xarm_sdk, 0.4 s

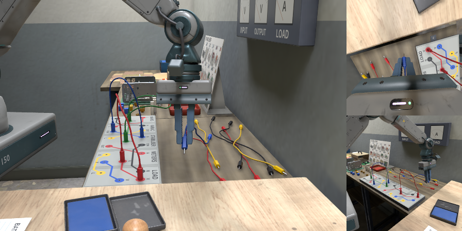R 622 -116 117, 1 -16 -99, -100 -2 -1, 10. Base. Camera 695 -800 354, -14 96 -26, 99 14 -1
arm.set_servo_cartesian([622.2, -116.2, 116.7, -179.3, -9.2, -89.1])
arm.set_gripper_position(80)
base.move(0.0, 0.0, 0.0)

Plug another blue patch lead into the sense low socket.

arm.set_servo_cartesian([535.9, -158.0, 109.8, -180.1, 19.1, -96.9])
arm.set_gripper_position(0)
